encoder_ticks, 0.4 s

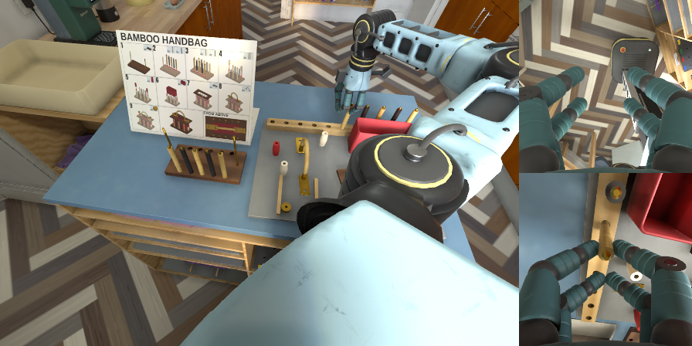R joints 84 111 -91 85 -87 83 21, 261 -663 115, 0 0 -100, -68 73 0, 10, tips 18 -12 130, 19 13 131, -19 7 128, -19 -8 128. L joints 155 67 -118 116 -54 109 -41, 343 278 370, 0 0 -100, 0 -100 0, 40, tips 19 28 131, 19 -28 131, -19 -28 131, -19 28 131. Torso joints 757. Base. Head -51 54. Camera 98 -58 567, 37 -45 -81, -77 -63 0
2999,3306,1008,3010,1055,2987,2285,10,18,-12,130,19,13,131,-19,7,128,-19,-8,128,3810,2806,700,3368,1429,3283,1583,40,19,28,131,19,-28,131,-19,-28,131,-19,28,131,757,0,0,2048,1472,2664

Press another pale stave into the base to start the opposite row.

2997,3297,1099,3031,1049,3080,2344,0,18,15,114,19,-27,101,-19,-25,104,-19,25,104,3810,2806,700,3368,1429,3282,1582,40,19,28,131,19,-28,132,-19,-28,132,-19,28,132,757,0,0,2048,1473,2664
